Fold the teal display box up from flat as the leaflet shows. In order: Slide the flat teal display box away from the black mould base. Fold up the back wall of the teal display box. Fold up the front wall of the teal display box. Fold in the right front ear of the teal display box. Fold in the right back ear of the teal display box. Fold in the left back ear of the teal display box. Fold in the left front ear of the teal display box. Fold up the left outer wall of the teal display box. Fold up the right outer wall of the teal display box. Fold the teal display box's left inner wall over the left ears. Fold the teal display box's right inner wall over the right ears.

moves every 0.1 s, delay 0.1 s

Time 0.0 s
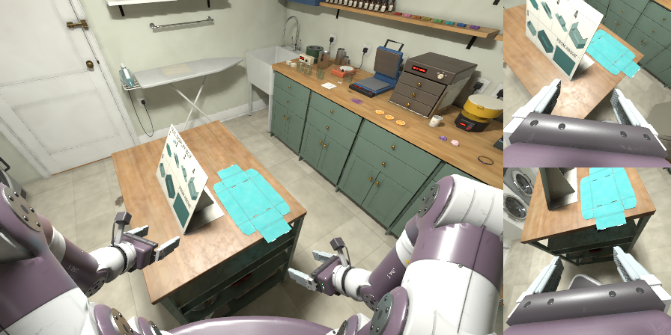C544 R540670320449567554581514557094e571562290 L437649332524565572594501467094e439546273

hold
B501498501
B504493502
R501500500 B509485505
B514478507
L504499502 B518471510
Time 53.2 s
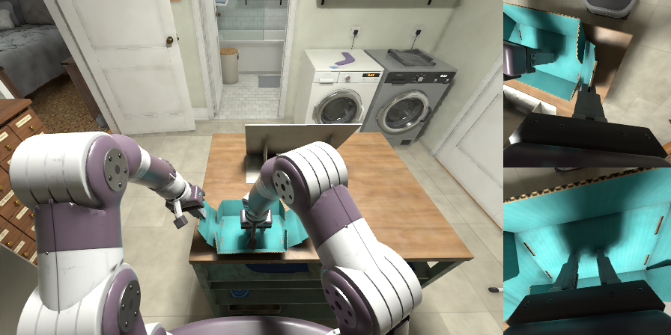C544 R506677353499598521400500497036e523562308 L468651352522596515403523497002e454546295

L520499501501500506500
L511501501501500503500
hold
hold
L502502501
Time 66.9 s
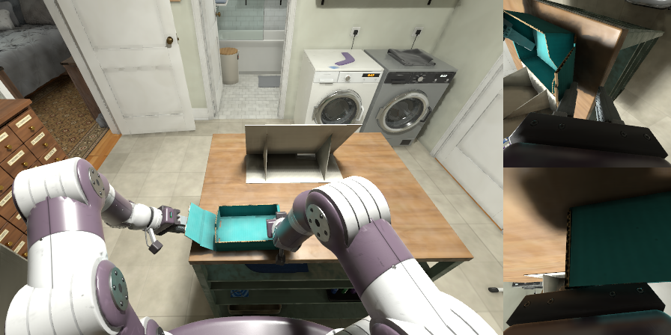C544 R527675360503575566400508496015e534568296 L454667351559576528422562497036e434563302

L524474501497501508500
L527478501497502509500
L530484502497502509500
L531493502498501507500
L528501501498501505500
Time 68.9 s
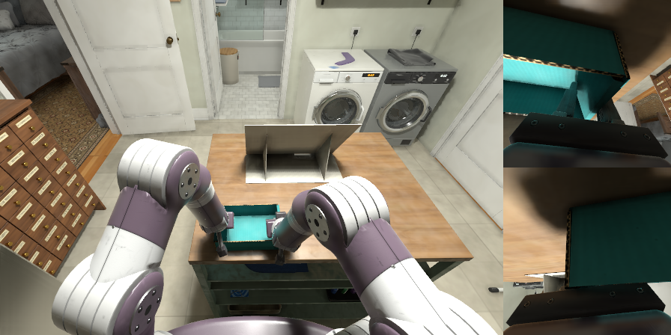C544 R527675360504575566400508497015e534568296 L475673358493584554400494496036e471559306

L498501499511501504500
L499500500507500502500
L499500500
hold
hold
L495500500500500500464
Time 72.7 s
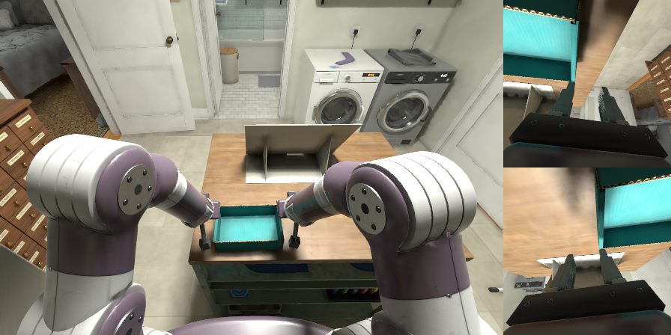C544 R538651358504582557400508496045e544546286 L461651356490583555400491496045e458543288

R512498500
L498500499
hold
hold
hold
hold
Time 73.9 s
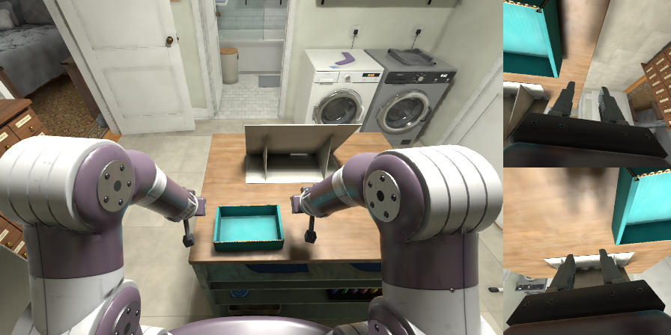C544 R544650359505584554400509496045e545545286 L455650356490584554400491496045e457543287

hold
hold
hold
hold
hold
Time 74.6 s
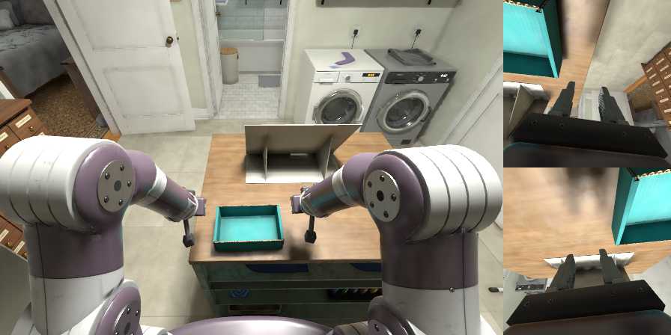C544 R544650359505584554400509496045e545545286 L455650356490584554400491496045e457543287

done
